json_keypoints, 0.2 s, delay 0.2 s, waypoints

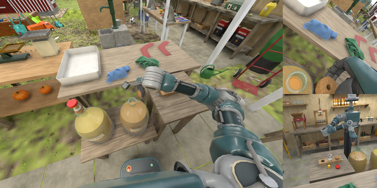R 475 -55 162, -1 0 -100, 99 15 -1, 39, tips 15 20 124, 23 73 125, 5 74 125, -10 42 56, -22 42 51. Base. Camera 127 -13 597, 61 -8 -79, -13 -99 0
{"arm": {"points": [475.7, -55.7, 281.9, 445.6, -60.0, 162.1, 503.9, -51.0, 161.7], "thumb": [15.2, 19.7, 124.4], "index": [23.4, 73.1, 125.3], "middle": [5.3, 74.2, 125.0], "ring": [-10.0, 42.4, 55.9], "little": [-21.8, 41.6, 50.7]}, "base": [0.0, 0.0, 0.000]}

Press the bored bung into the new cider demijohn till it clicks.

{"arm": {"points": [466.6, -31.0, 280.0, 443.6, -34.5, 160.2, 487.4, -27.7, 159.8], "thumb": [21.0, 67.9, 102.3], "index": [20.7, 47.2, 116.4], "middle": [5.2, 48.5, 115.0], "ring": [-9.6, 41.2, 56.9], "little": [-21.4, 41.6, 50.7]}, "base": [-0.2, 0.5, -0.001]}
